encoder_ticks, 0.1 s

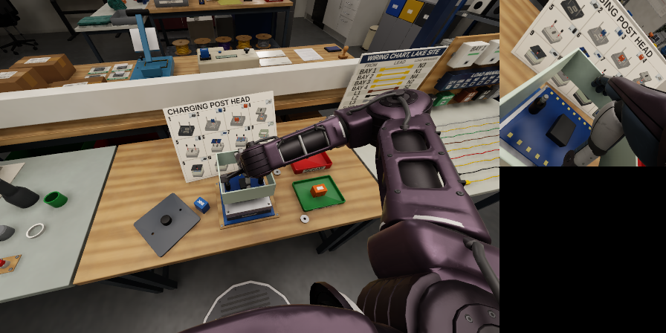R joints 93 38 -115 124 39 -70 98, 467 -73 165, 1 0 -100, 100 6 1, 81, tips 12 -26 92, 18 110 90, 4 109 92, -10 111 87, -26 105 71. Torso joints 728. Base. Head -13 52. Camera 125 -19 642, 61 -14 -78, -22 -98 0
3105,2479,739,3455,2487,1248,3165,81,12,-26,92,18,110,90,4,109,92,-10,111,87,-26,105,71,728,0,0,2048,1904,2634

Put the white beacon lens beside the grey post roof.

3146,2489,763,3477,2545,1231,3141,81,14,-39,82,18,110,89,3,119,86,-11,113,86,-25,106,70,728,0,0,2048,1904,2634
